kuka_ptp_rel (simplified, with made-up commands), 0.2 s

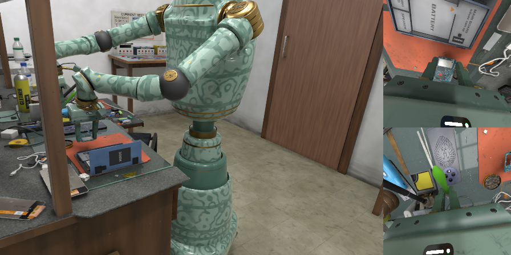R joints 70 32 -71 71 110 -114 72, 535 -241 115, -14 0 -99, -2 100 1, 11. L joints 58 4 -66 66 82 -96 -6, 506 -19 54, 2 -19 -98, 100 3 2, 45. Torso joints 347. Base. Camera 737 920 450, -55 -76 -35, -82 57 6

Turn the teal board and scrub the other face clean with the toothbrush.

R: PTP_REL {A1 -1.96, A2 -1.29, A3 0.28, A4 -2.78, A5 -3.15, A6 2.89, A7 -3.01}
R: GRIP(0.1)
L: PTP_REL {A1 -1.99, A2 3.72, A3 3.43, A4 5.19, A5 1.24, A6 4.43, A7 -3.05}
L: GRIP(40.0)
